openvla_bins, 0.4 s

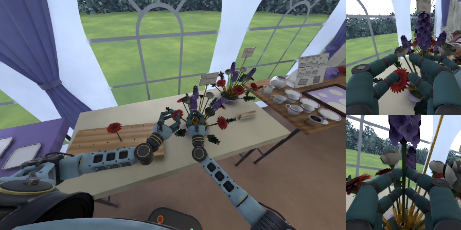R 120 -5 642, -3 -85 52, 98 -14 -17, 2, tips 19 -8 132, 19 10 132, -19 10 132, -19 -9 131. L 6 4 558, 51 -65 56, 86 44 -26, 16, tips 19 16 131, 19 -16 131, -19 -16 131, -19 16 132. Base. Camera 683, 0 -69 -72

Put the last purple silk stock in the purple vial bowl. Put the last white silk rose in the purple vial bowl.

128 127 129 130 129 128 0 128 128 128 128 128 128 128 128 128 128 128 128 128 128 128 128 128 128 37 128 128 128 128 128 128 128 128 128 128 128 128 128 128 128
